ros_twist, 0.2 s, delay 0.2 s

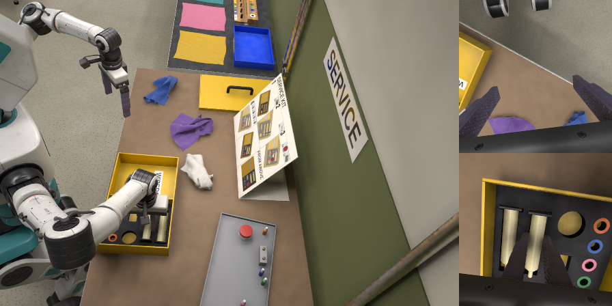R 310 -367 32, 0 0 -100, -79 62 0, 23. L 437 55 184, 0 0 -100, 0 100 0, 128. Base. Camera 61 -891 1131, 47 44 -77, 78 -61 13

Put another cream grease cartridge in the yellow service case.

right_twist: {linear: {x: 0.000, y: 0.000, z: 0.000}, angular: {x: 0.00, y: 0.00, z: 0.00}}
right_gripper: {position: 0.038}
left_twist: {linear: {x: 0.000, y: 0.000, z: 0.000}, angular: {x: 0.00, y: 0.00, z: 0.00}}
left_gripper: {position: 0.128}
cmd_vel: {linear: {x: 0.000, y: 0.000}, angular: {z: 0.00}}
